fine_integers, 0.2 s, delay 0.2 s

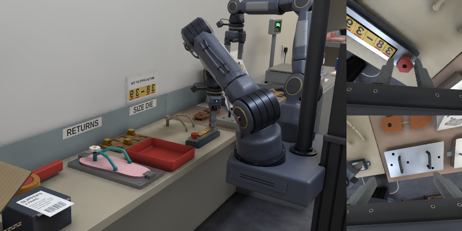R 443 -365 1101, 0 0 -100, 0 -100 0, 110. L 399 -135 857, -1 0 -100, 60 -80 0, 40. Camera -426 1311 1351, 56 -78 -27, -81 -59 4
44306,-36479,110135,-31410,15,32,11000,39913,-13482,85709,-29769,-9958,77,3987

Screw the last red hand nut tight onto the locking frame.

44302,-36493,110142,-31418,12,9,11000,39881,-13572,85710,-26102,-17462,-12,296
